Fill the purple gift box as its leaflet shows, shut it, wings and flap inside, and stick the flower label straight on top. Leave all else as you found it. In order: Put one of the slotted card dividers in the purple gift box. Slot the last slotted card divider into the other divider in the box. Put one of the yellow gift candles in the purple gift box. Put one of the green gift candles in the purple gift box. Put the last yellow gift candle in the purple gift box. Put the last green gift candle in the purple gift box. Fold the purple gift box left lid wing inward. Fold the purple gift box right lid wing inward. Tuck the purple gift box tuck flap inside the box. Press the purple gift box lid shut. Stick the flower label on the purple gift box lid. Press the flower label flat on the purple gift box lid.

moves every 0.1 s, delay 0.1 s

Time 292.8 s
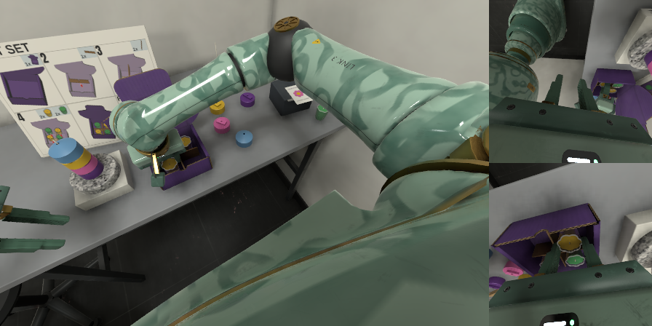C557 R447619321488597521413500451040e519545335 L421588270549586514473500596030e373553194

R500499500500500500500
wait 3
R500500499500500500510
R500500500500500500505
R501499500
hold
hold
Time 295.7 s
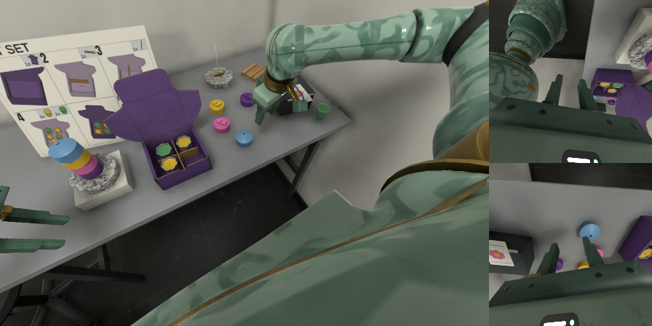C557 R522605356487598512433500426045e595538329 L421588270549586514473500596030e372553194

R550501522499494498500
R550501522499494498500
R549501522499494498500
R549501522499494498500
R549501521499494498500
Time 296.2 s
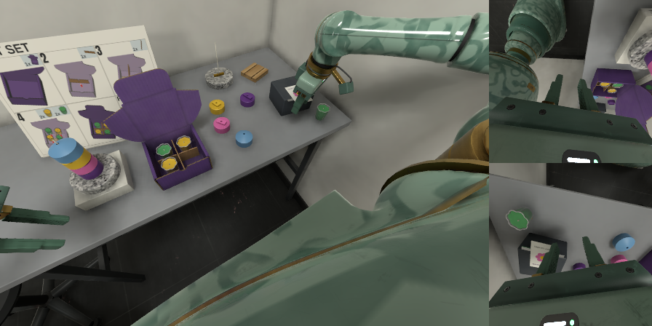C557 R549606369488599508442500418045e608537318 L421588270549586514473500596030e373553194

R550501521499494498500
R549501521499494498500
R541500518499495499500
R522500510
hold
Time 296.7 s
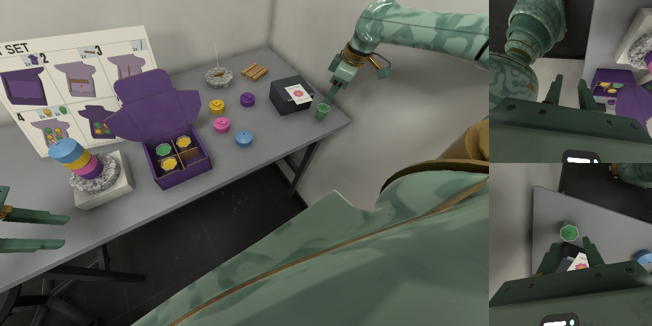C557 R568606377489599506449499414045e611537314 L421588270549586514473500596030e372553194

hold
hold
hold
R496515501500500499518
R491530502
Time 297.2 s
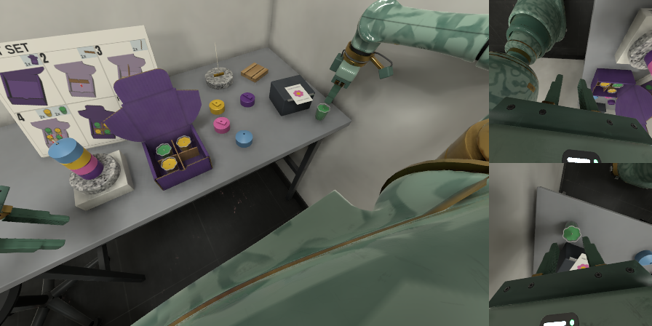C557 R567609378490599506449500414047e610538315 L421588270549586514473500596030e372553195

R493530501
R497522500
R500511499
hold
R500500500
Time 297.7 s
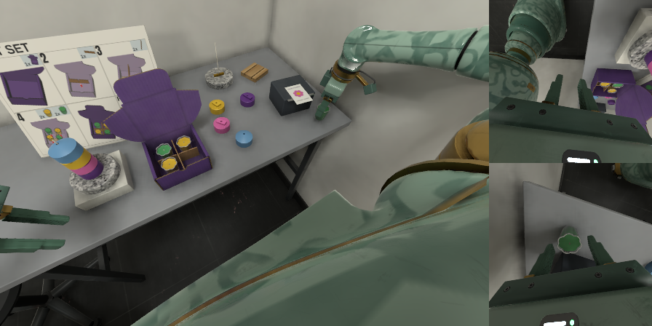C557 R565619378490599506449500414063e608540318 L421588270549586514473500596030e372553194

hold
R500499500500500500471
hold
hold
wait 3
R501496499
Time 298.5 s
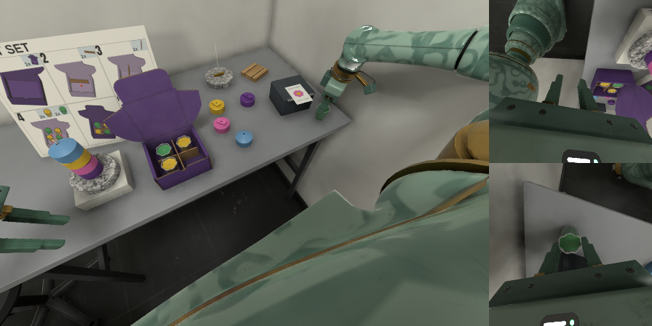C557 R565619378490599506449500414040e608540318 L421588270549586514473500596030e372553194

R502477495
R504458489
R507450481
R506452476500501501500
R492462473499503501500
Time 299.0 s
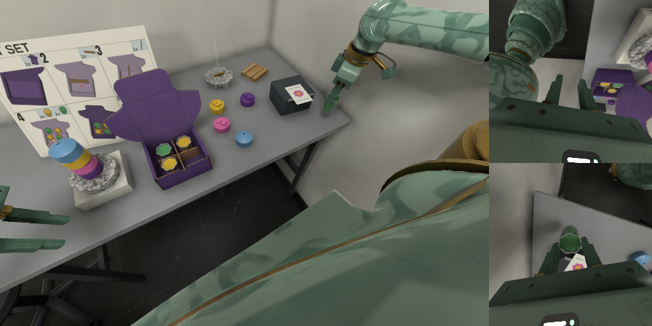C557 R567597370489599508447501415040e615535309 L421588270549586514473500596030e372553194

R474473472499504500500
R460485474499505500500
R451494475500507500500
R448499476500507500500
R450500476500507501500
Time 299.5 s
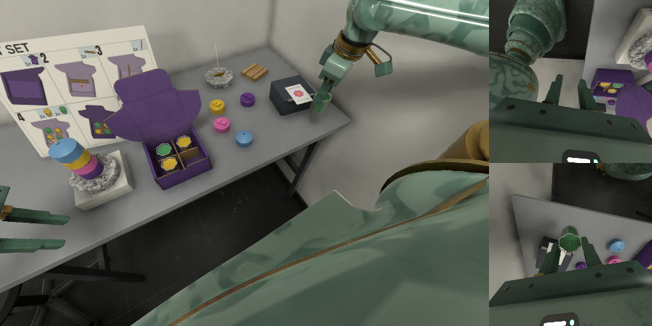C557 R547592357491599508439501421040e612535313 L421588270549586514473500596030e372553194

R450500476500507501500e477499526
R449499476500507501500e471496529
R449498477500507501500
R449500476499507501500
R449499476500507501500
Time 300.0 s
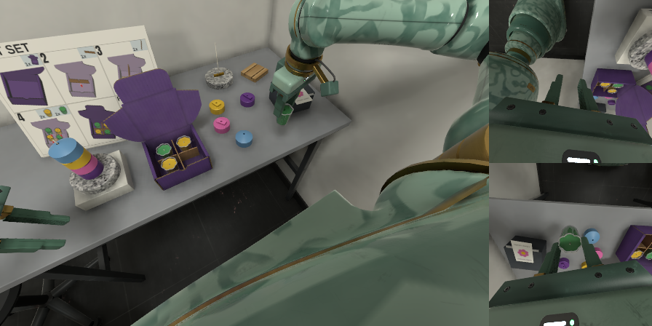C557 R519592344492599509429501430040e595535329 L421588270549586514473500596030e373553194

R450499476500507501500
R450499476500507501500
R449500478500507501500
R448503482500507501500
R447506486500506501500
